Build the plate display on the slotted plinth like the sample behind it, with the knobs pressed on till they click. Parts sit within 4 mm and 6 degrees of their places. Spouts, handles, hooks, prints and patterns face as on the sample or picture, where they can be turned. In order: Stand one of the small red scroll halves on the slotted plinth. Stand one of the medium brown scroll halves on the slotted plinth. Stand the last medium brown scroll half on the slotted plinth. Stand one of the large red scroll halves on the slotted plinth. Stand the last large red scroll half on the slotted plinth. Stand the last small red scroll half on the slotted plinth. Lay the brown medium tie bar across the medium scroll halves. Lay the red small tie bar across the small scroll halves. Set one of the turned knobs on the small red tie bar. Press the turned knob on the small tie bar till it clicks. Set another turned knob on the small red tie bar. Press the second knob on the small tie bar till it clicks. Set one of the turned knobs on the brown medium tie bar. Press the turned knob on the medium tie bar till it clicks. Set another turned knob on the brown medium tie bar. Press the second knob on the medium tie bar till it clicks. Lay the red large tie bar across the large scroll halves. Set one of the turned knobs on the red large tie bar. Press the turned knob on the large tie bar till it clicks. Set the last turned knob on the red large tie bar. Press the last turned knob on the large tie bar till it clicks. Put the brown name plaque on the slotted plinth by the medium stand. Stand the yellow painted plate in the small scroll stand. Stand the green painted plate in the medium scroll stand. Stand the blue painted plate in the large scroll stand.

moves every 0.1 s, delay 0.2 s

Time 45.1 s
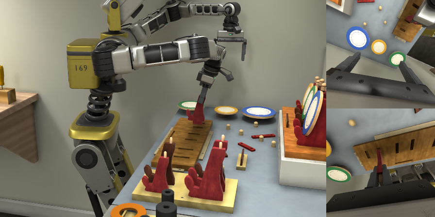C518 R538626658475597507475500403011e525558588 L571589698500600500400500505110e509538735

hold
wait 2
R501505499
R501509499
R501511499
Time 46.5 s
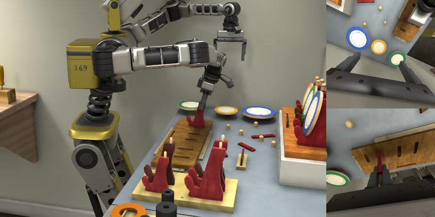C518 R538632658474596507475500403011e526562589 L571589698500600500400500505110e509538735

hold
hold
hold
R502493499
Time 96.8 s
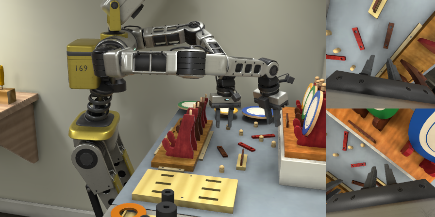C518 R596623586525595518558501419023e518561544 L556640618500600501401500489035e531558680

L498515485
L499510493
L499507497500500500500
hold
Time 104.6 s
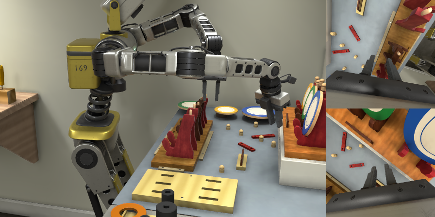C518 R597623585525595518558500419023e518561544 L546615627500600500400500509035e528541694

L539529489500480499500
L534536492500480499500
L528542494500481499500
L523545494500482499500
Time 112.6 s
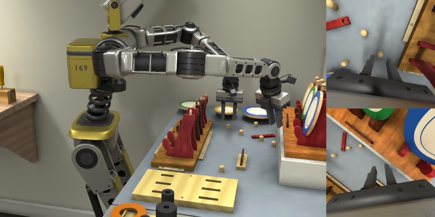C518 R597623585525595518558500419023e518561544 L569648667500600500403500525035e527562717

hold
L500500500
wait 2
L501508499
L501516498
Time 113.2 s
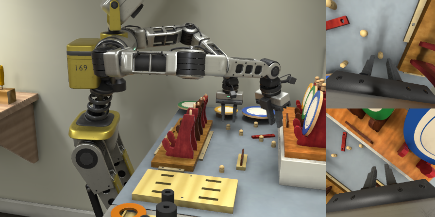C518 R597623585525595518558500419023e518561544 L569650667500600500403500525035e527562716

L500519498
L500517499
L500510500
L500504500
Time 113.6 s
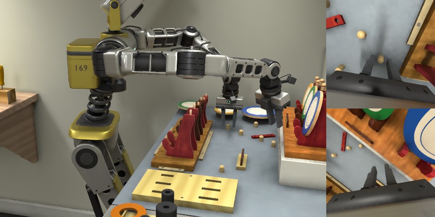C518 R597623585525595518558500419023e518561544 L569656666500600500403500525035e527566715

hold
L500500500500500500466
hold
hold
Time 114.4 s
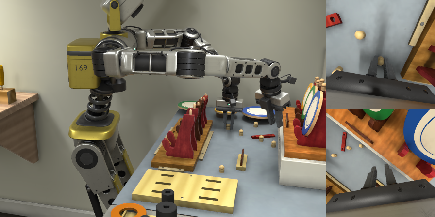C518 R597623585525595518558500419023e518561544 L569658666500600500403500525017e528567714

R498516534 L496463502e496474508
R498520544 L491454503e492472514
R498522548 L483451504
R498523548 L476452505
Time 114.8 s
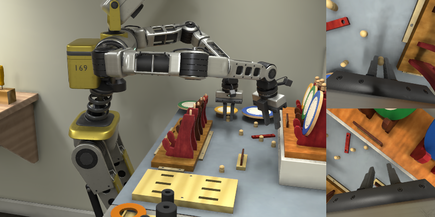C518 R596629596525595518558500419035e521562548 L568646667500600500403501525017e527560716

R498522548 L471454506
R498522548 L468456505
R498522545 L467460504
R499521539 L469466504
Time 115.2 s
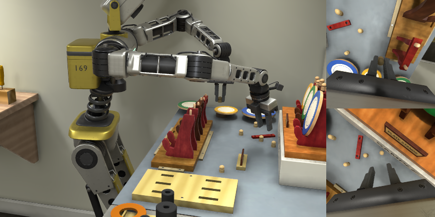C518 R595638617525595518558500419035e525568563 L557625669501600500403501525017e520548725

R501518528 L475478504
R502515516 L482490503
R502510507 L491500501
R502506503 L497504500
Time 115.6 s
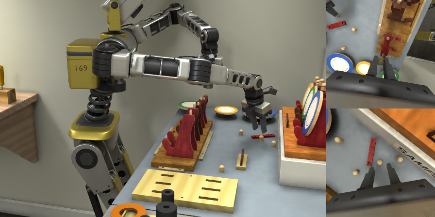C518 R595647631525595518558500419035e526574578 L545613671501600500403501525017e513541733

R501503501
L500502500500501500500
hold
hold
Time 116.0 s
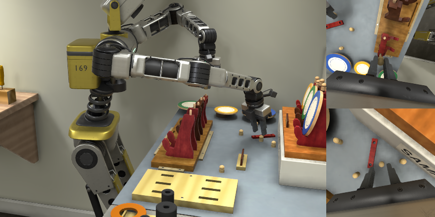C518 R595649633525595518558500419035e526577582 L544613671500600500403500525017e512541733

hold
L500504500
L500508500
L501511501
L501511501
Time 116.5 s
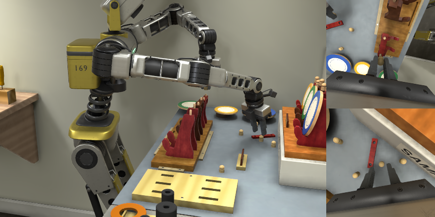C518 R595649633525595518558500419035e526577581 L544615671500600500403500525017e512542733

L501509500e502500498
L500507500
L500507500
L499508500
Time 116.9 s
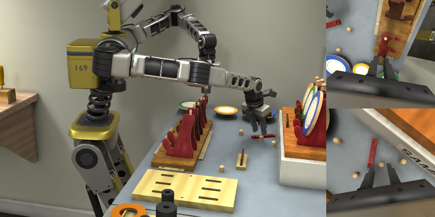C518 R595649633525595518558500419035e526577581 L544619671500600500403500525017e513543733

L500506499
hold
hold
L500502500
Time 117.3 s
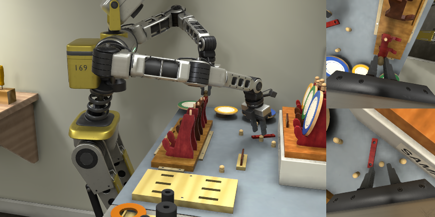C518 R595649633525595518558500419035e526577582 L544621671500600500403500525017e514544733

L500502500500500500512
hold
hold
hold
L500498500
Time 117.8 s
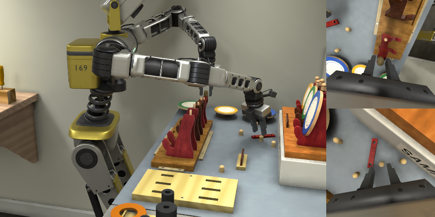C518 R595649633525595518558500419035e526577582 L544622671500600500403500525029e514544732

L500493500
L500486500
L500483500
L500485500
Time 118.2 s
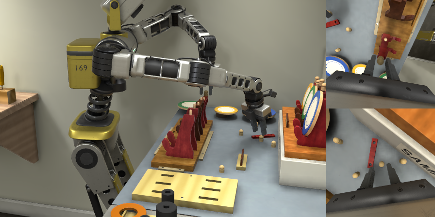C518 R595649633525595518558500419035e526577582 L544620671500600500403500525029e513544733

L500492500
L500497500
hold
L500500500500500500472
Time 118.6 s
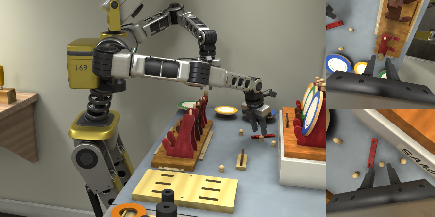C518 R595649633525595518558500419035e526577582 L544615671500600500403500525029e512541733

hold
hold
hold
L500501500
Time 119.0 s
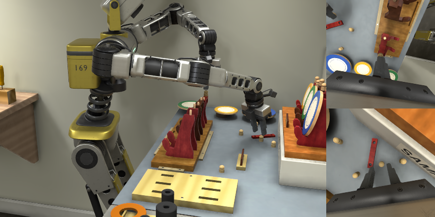C518 R595649633525595518558500419035e526577582 L544615671500600500403500525000e512541733

L500504500
L499508501
L498512501501500501500
L497515502501500502500
L496519503
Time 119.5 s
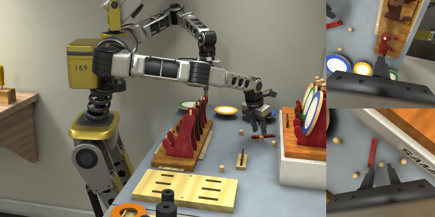C518 R595649633525595518558500419035e526577582 L544616671500600500403500525000e512542733

L496521504501500503500
L496522504
L496521504
R502501500
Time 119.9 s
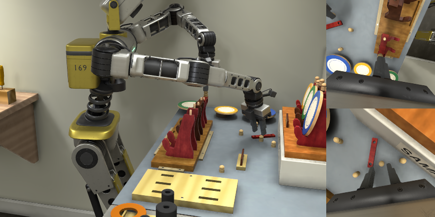C518 R595649633525595518558500419035e526577582 L543616670501600500403501525000e513542733

hold
R502502500
R504508501
R506515502
R507518503
R507518504
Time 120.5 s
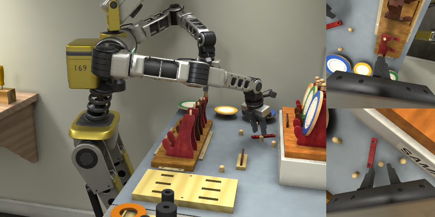C518 R595650632525595518558500419035e526578583 L543616670501600500403501525000e513543733

R505512503
hold
hold
R501501500499500500465
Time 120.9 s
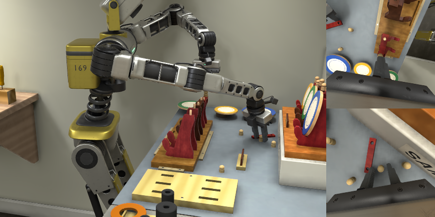C518 R597657634525595518558500419035e523584591 L543616671501600500403501525000e513543733

hold
hold
hold
R502499501 L497520504
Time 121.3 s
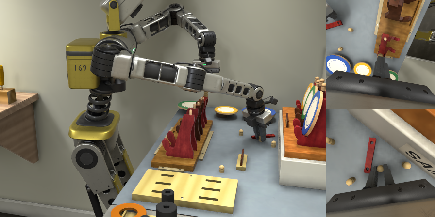C518 R597657633525595518558500419017e523584591 L543616670501600500403501525000e513543733

R502491501 L498512503501500502500
R501480501 L499504502500500501500
R498467502 L500496501
R493456505 L502489501500500500520
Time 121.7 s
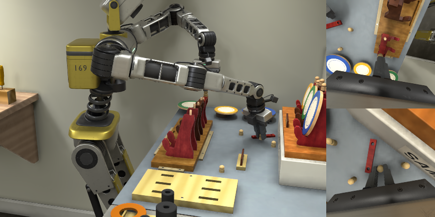C518 R598654634525595518558500419017e524582590 L543616671500600500403500525000e513543733

R486452511e504464482 L506487503
R479455515e502463486 L512493508e499498500
R472462518e500466488 L523503516e500502501
R466468520e498469490 L533512522
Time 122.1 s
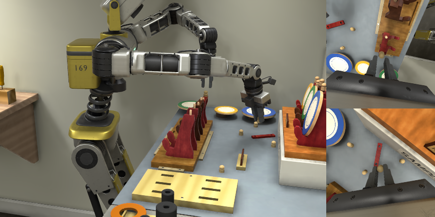C518 R593635637526595518558499419017e527570581 L545612672500600500403500525020e512541734

R461473520 L537516526
R458477519 L536517530
R455481518 L531517535
R453483517 L524515538
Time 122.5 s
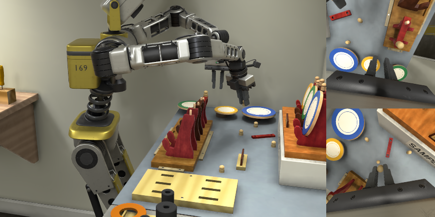C518 R578622645526595518558499419017e526555577 L559617682500600500403500525020e512544734

R453485516 L518512532
R453486515 L514508521
R454489514 L508504510
R459492513
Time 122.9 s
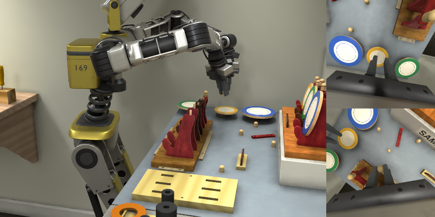C518 R558614652526595518558499419017e524546575 L569623696500600500403500525020e512550737

R469498510
R480502506
R490504503
R496505502
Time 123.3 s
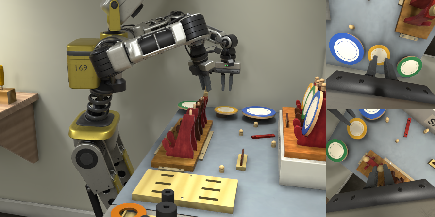C518 R542611657526595518558499419017e522540578 L570623698500600500403500525020e512551737

hold
hold
hold
hold
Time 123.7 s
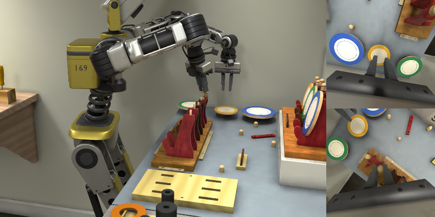C518 R541613657525595518558500419017e522540579 L570623698500600500403500525020e512551737

hold
R500505500
R500509499
R499511499
R499510499e500501502
R500509500500500501500
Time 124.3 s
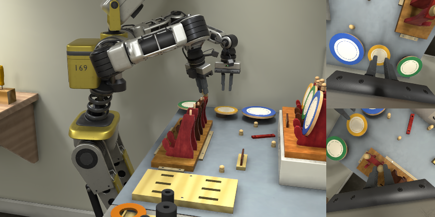C518 R541615657525595518558500419017e522541579 L570623698500600500403500525020e512551737

R500507500
R500508500
R500508500
R500506500
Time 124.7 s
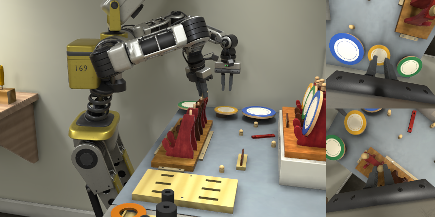C518 R540619657524595518558500419017e523542580 L570623698500600500403500525020e512551737

hold
hold
hold
R500502500500500500512
hold
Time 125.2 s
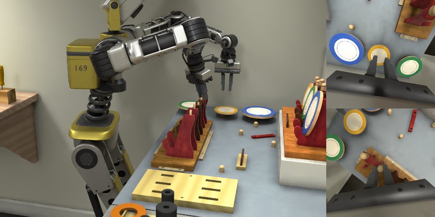C518 R540620657525595518558500419017e523543580 L570623697500600500403500525020e512551737

hold
hold
R499495499
R497487497
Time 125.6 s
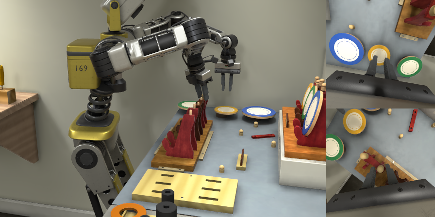C518 R540621657525595518558500419029e523543580 L570623698500600500403500525020e512551737

R497483497498500502500
R498486498496500505500
R500492500494500508500
R501497501492500511500
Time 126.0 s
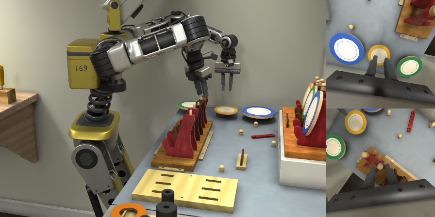C518 R539616656524596517558500419029e522541579 L570623697500600500403500525020e512551737

R502500502491500513500
R502500503491500513500
R502500502493500510500
hold
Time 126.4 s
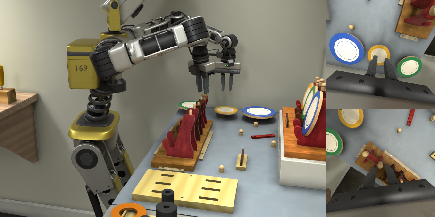C518 R540614657509599506558500419029e523543584 L570623698500600500403500525020e512551737

hold
hold
R500500500500500500471
hold
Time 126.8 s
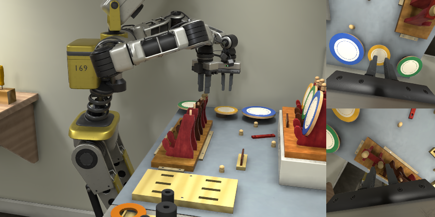C518 R540614657500600500558500419029e523546588 L570623697500600500403500525020e512551737

hold
hold
R500503500
R500507500
